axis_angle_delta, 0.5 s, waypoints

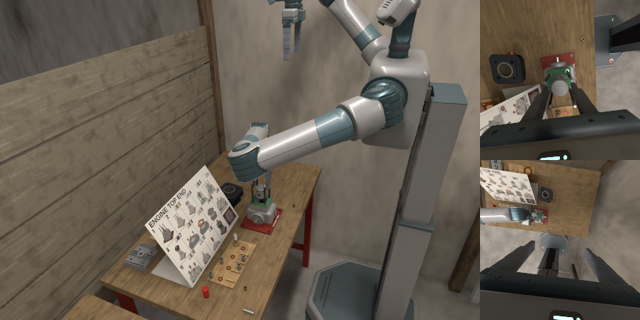R 438 -61 705, 0 0 -100, 0 -100 0, 128. L 499 169 193, 0 0 -100, -100 -2 0, 57. Base. Camera 63 1199 977, 39 -77 -50, -90 -42 -6

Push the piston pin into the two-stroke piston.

right position: 0.0 0.0 0.0; rotation: 0.46 -0.86 -0.22 0.1
left position: -1.6 5.0 7.0; rotation: -0.01 -0.01 1.00 12.8; gripper: 3.5
base: 0.0 0.0 0.0
